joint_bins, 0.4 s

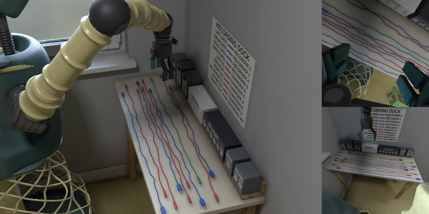R joints 149 24 39 113 -42 -62 47, 633 -94 1049, 0 0 -100, 6 -100 0, 100. Torso joints 534. Base. Camera 76 -1419 1904, 31 75 -59, 92 -39 0

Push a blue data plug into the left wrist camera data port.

98 108 148 107 119 132 91 57 129 128 128 128
